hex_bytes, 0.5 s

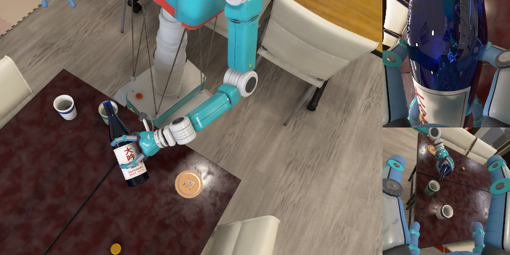R -278 666 707, 50 41 -76, -86 12 -50, 126, tips 0 -73 123, 72 0 123, 0 72 123, -72 0 123. L -107 945 326, -86 46 -21, -6 32 95, 96, tips 0 56 123, 53 0 124, 0 -53 123, -52 0 123. Camera 1737, 11 91 41, 99 -12 0

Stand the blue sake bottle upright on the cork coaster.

8008008008008008000008008008008008008008008008008008008008DE71367D76E95B5595C5800800800800800800800800800800800800
